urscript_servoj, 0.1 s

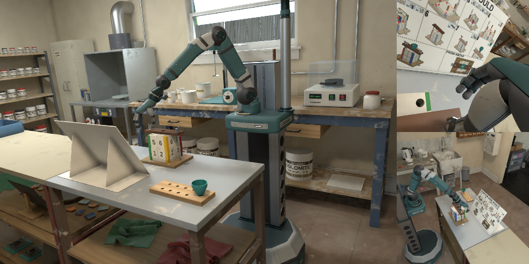R joints 41 18 112 13 0, 486 -350 999, 0 0 -100, 76 -65 0, 44, tips 11 15 124, 23 74 125, 6 73 125. Torso joints 612. Base. Camera 1556 731 1346, -79 -56 -26, -56 82 -8
servoj([0.7148, 0.3209, 1.9478, 0.2261, -0.0032])
rq_move(138)
set_thumb([0.011, 0.015, 0.124])
set_index([0.023, 0.074, 0.125])
set_middle([0.006, 0.073, 0.125])
set_torso([0.612])
set_base([0.000, 0.000, 0.0000])

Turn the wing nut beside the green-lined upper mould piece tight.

servoj([0.7209, 0.3638, 1.8826, 0.2488, -0.0036])
rq_move(174)
set_thumb([0.017, 0.018, 0.125])
set_middle([0.006, 0.074, 0.125])
set_base([0.000, 0.000, 0.0004])
